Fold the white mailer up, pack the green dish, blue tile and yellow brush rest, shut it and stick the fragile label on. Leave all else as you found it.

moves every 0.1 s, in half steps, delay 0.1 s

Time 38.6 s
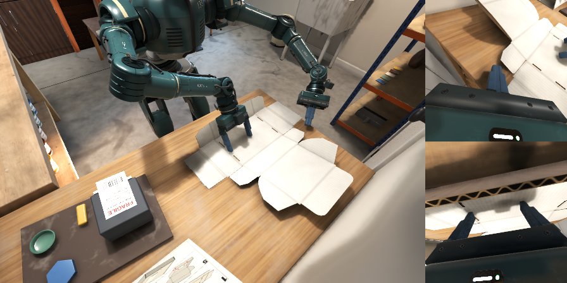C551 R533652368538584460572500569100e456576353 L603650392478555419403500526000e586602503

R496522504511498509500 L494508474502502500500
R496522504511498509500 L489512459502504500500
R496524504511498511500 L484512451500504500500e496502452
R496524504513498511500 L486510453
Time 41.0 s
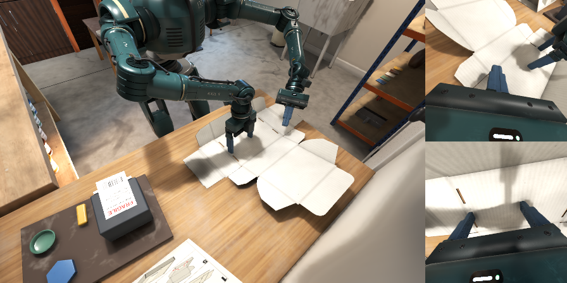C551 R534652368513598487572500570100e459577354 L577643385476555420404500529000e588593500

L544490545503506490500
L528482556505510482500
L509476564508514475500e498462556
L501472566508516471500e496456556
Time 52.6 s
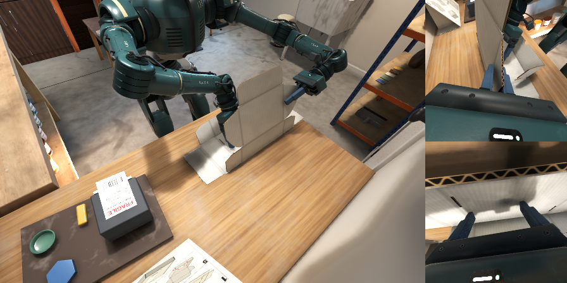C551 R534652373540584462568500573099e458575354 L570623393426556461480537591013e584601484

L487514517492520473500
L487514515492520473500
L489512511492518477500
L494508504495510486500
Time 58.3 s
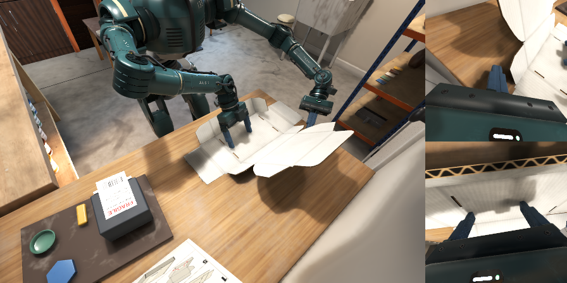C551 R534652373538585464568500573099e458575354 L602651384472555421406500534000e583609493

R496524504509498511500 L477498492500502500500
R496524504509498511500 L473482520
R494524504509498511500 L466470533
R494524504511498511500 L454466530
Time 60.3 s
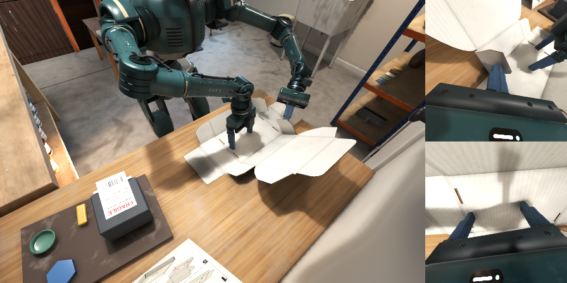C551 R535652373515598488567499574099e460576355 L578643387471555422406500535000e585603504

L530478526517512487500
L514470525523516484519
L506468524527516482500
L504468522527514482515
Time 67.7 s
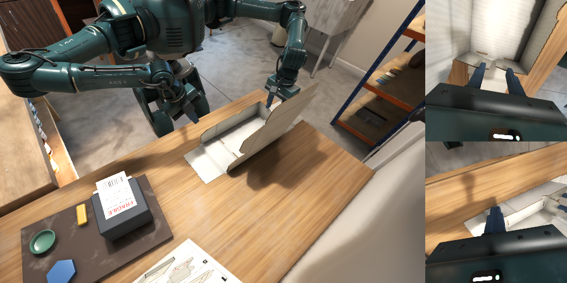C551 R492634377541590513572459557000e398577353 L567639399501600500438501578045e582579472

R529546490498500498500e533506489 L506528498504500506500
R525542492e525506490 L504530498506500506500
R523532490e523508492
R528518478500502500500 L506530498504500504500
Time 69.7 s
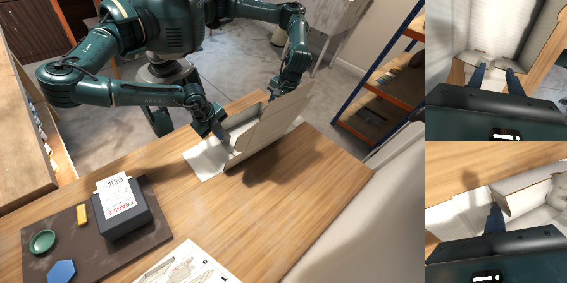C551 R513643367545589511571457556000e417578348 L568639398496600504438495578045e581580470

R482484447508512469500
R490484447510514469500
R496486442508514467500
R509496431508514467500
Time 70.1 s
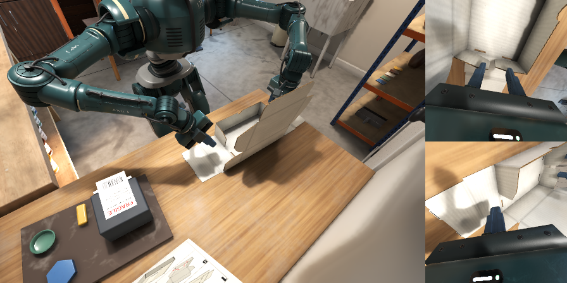C551 R508639356565575511564439546000e400582352 L568639398496600504438495578045e581579470

R524508420508512469500
R537518413508512471500
R541522413506512473500
R535520429504510478500
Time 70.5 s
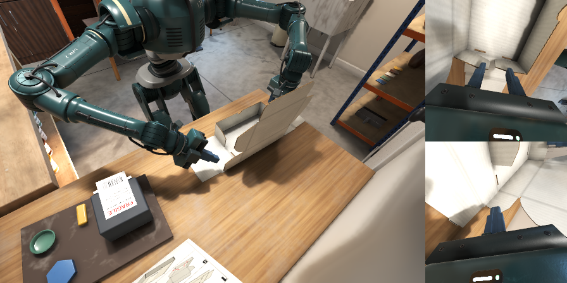C551 R512640338582557507551422536000e398588353 L568639398496600504438495578045e581579470

R524516450503506484500
R514508475501504492500
hold
hold
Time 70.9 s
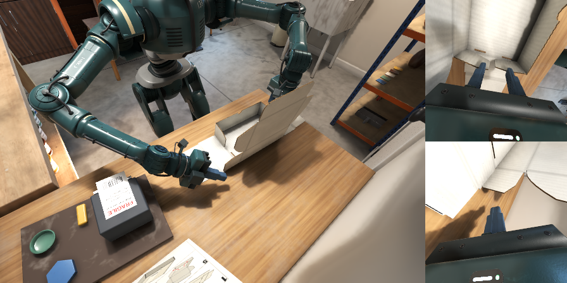C551 R517642327588546503543416532000e402597352 L568639398496600504438495578045e581579470

R502504500
hold
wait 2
R502504502
hold
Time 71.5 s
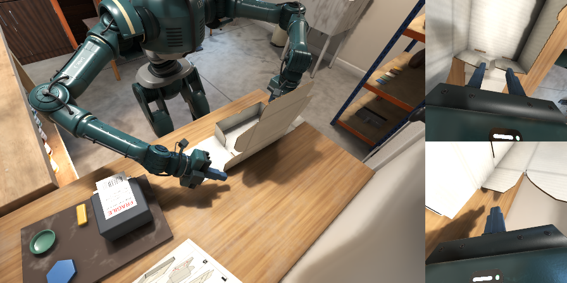C551 R517642327589546503543416532000e402597352 L568639398496600504437495578045e581579470

hold
R502502498
hold
R510502503
R523502516500502500500
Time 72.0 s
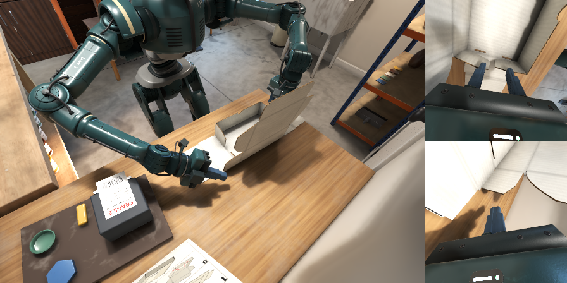C551 R517642327588546503543416532000e402597352 L568639398496600504437495578045e581579470

R534504525500504500500
R538504529500506500500e527478488
R527502532e521468488
R499500536
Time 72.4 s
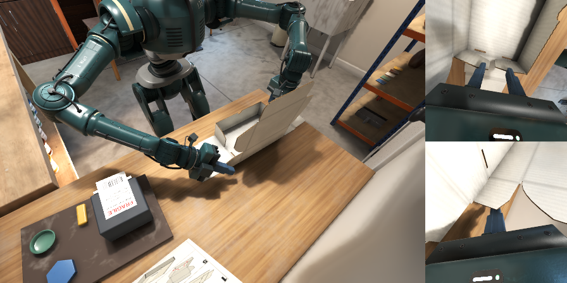C551 R524643334589546500544416531000e407595351 L568639398496600504437495578045e581579470

R483500543
R486502553498500500500
R497502562500498500500
R509500564e550424492
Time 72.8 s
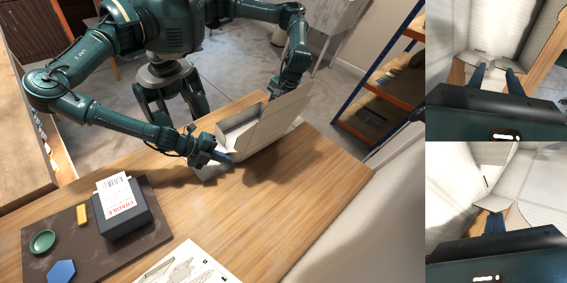C551 R521642344589546499544415531000e407585350 L568639398496600504437495578045e581580470

R523504558e568432493
R536504549e574452494
R547504541 L498528502
R556506526
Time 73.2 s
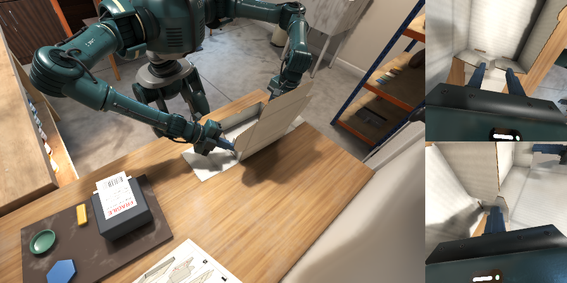C551 R527642356589546500544415531000e420571348 L568639398496600504438494578045e581579470

R559504510
R550504494
R523504490
R488500499
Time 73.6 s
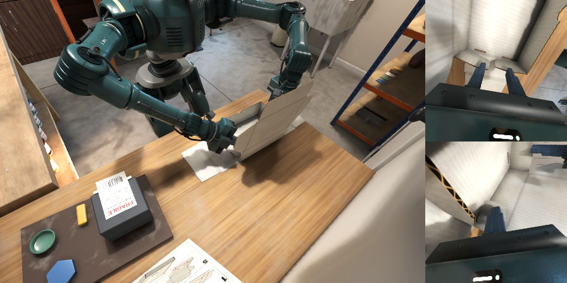C551 R538643358589546500544416531000e433569348 L568639398496600504438495578045e581579470

R454500498
R428500481
R421500468498500504510e400516504
R429496463497498514507e417496510
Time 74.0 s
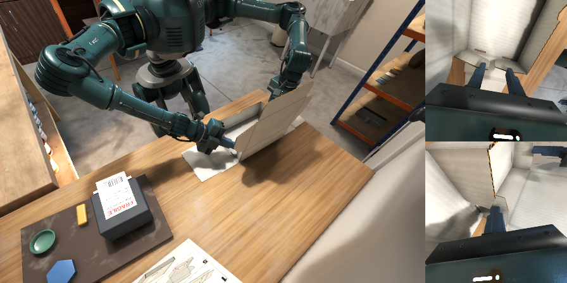C551 R526642356589546500544416531000e423570348 L568639398496600504437495578045e581579470

R445492468498494522512e453468514
R467492482498494520500e483460511
R485496493499496512500e496476506
Re502490502
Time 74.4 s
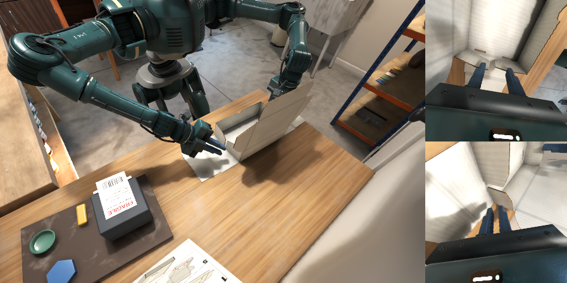C551 R515640351582557502553423534012e411565351 L568639398496600504437495578045e581579470

hold
hold
R485500489
R469496484502498500513
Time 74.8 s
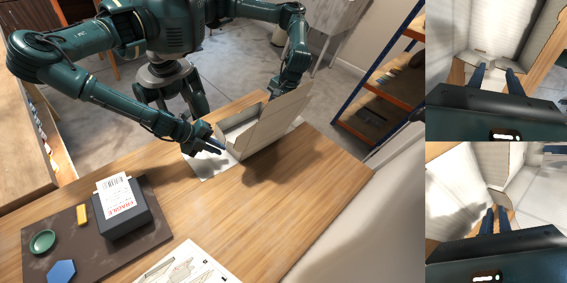C551 R515640351581558502554423534012e411564351 L568639398496600504437495578045e581579470

R469494490502496504500e449522510
R475498488499498510500e459524509
R472502480497500514500e461520509
R472502478497500514508e469514508
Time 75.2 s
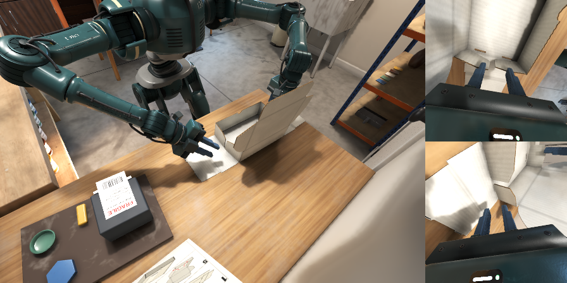C551 R508639349579561504556425535025e402568353 L568639398496600504437495578045e581580470

R479504486498496520500e488506503
R483504491496492528508e506502498
R485504493494490533500e516494495
R488506495495490535507e525492492
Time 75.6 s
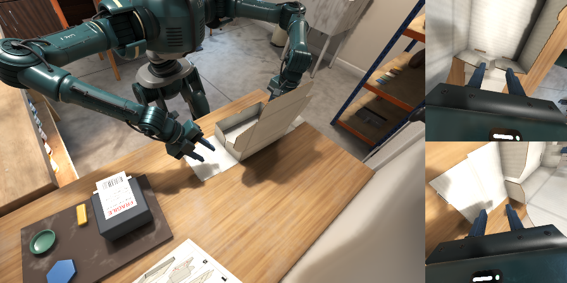C551 R503639346567574505566437540041e398570353 L568639398496600504437495578045e581579470

R488504497495490535500e531492492
R488504497497490534507e533498489
R488502495497490534500e535502489
R486504495497492536508e541502489
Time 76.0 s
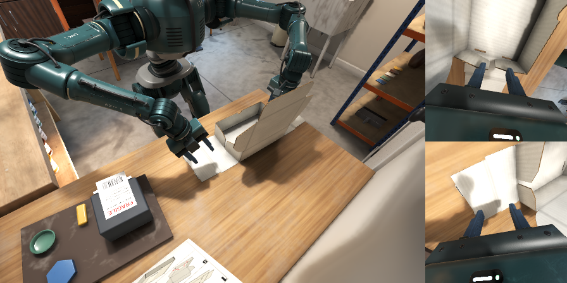C551 R500640346545589507577457548056e404569352 L568639398496600504437495578045e581579470

R486504495495492537500e543492491
R488502495495490535506e550478494
R488500495496490532500
R488500495496490530500
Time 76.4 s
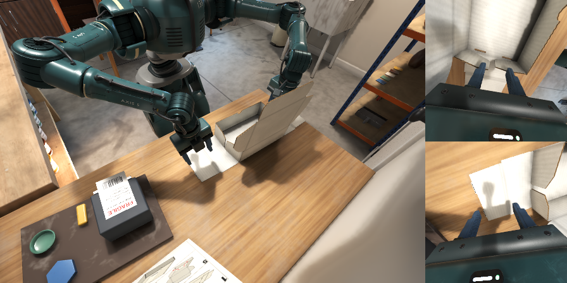C551 R496640345519598506582481554070e414567350 L568639398497600504437495578045e581579470

R492500497498494522500
R498502498499498510500
R500502498
hold
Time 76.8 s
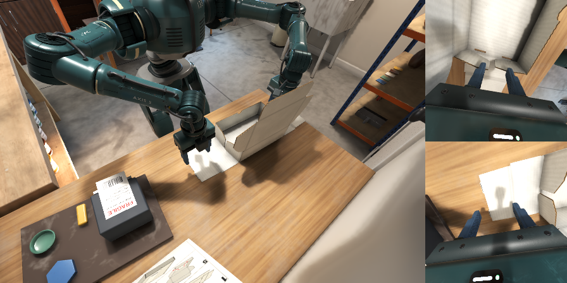C551 R494640345506600505581492558070e420564349 L568639398496600504437495578045e581579470

hold
hold
R502522502
R500542504500502500500
R498554506
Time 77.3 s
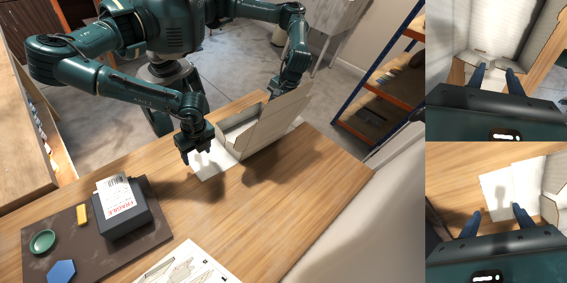C551 R494643345506600505581492558070e421565349 L568639398496600504437495578045e581579470

R498556506
R500548504
R504532502
R512516505
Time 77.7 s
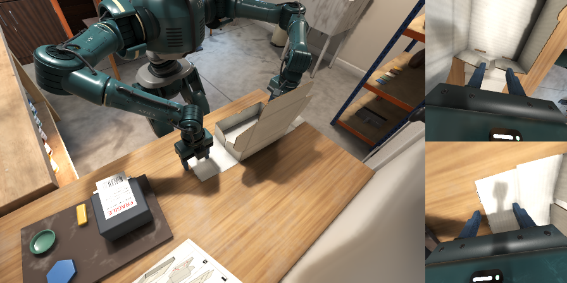C551 R494653346506600504582493557070e422569348 L568639398496600504437495578045e581579470

R521510512502502500500e514516497
R529510518e516518497
R529510518e518508499
R523508514
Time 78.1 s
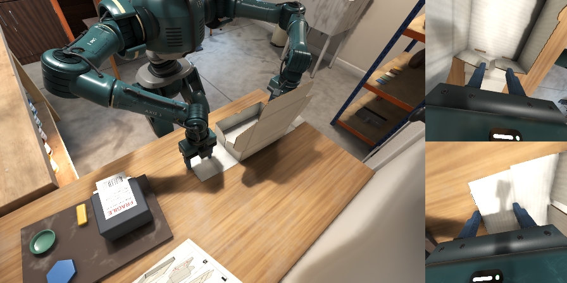C551 R496653348504600503583495556073e425571348 L568639398497600504438495578045e581579470

R519508513
L498528502
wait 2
R517506511
R517500511506498494500
R519494511507498489500
R517484511511498483500
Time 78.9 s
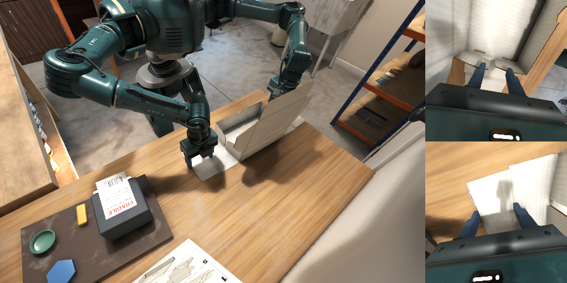C551 R497653348504600503583495556072e426571348 L568639398497600504438495578045e581579470

R512476505516500477500
R512474505520500472496
R510476505520500472500
R512474505520498472493
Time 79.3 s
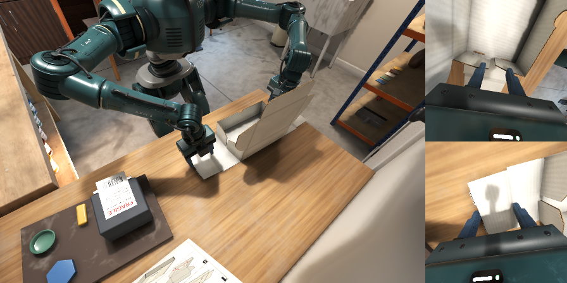C551 R498649349518598512581478555069e418573348 L568639398497600504437495578045e581579470

R513470507518498475500
R519466509514500477485
R531462518511500485500
R546462529506500494489e526484496
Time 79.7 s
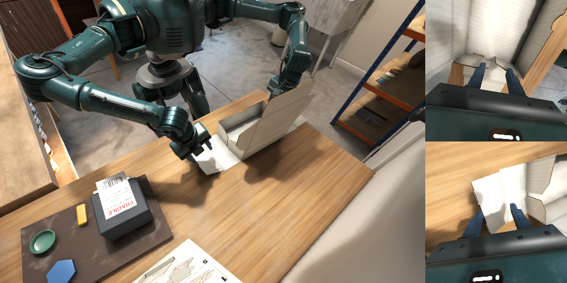C551 R499642349534591523575459552055e409575349 L568639398496600504437495578045e581579470

R548474530e534480495
R538492525
R508508505504498496500
R481518485508498493487
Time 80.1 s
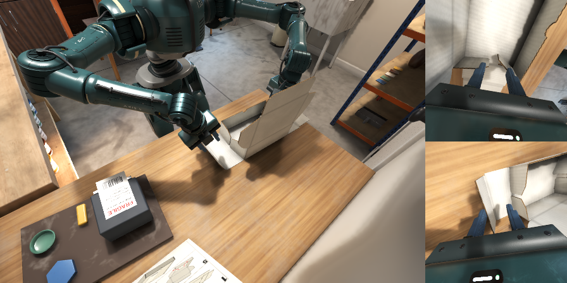C551 R506635354536590524575457551044e414572349 L567639398496600504438494578045e581579470

R451522468511500489500
R434522455513500485465
R428526447514500479500
R434536453516500477500
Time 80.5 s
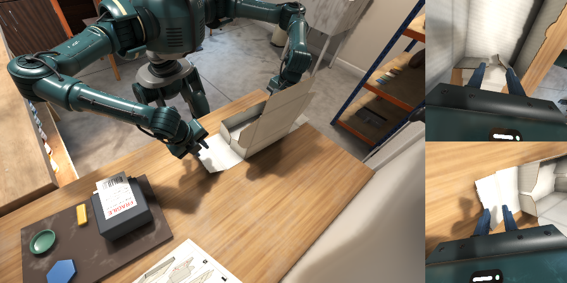C551 R496639348542585530571448548023e403577351 L567639398496600504438494578045e581579470

R453538467514500479500
R476534480513500483500
R491522491507500491500
hold
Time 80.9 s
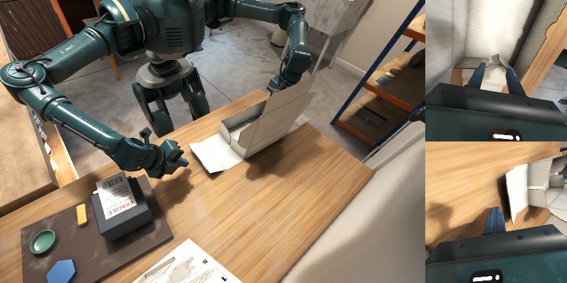C551 R485646340556574538561432542000e394584354 L567639398496600504438494578045e581579470

R502500500500500500500
hold
L504526504
R504502498 L508526505
